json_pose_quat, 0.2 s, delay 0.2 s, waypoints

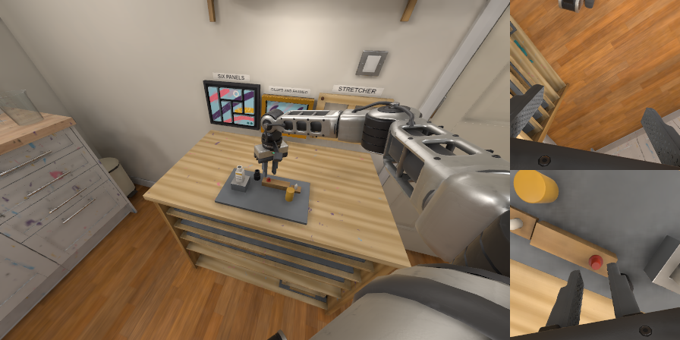R 533 -313 79, 0 0 -100, 8 100 0, 28. L 292 279 292, 0 0 -100, 0 100 0, 110. Base. Head -27 41. Camera 115 -38 516, 68 -34 -65, -45 -89 0
{"right": {"position": [0.533, -0.313, 0.079], "rotation": [0.001, -0.041, -0.999, 0.000], "gripper": 0.028}, "left": {"position": [0.292, 0.279, 0.292], "rotation": [0.000, 0.000, 1.000, 0.000], "gripper": 0.110}, "base": [0.000, 0.000, 0.000], "head": [-0.470, 0.710]}

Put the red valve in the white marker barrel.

{"right": {"position": [0.531, -0.312, 0.055], "rotation": [0.003, -0.041, -0.999, -0.001]}, "head": [-0.461, 0.710]}
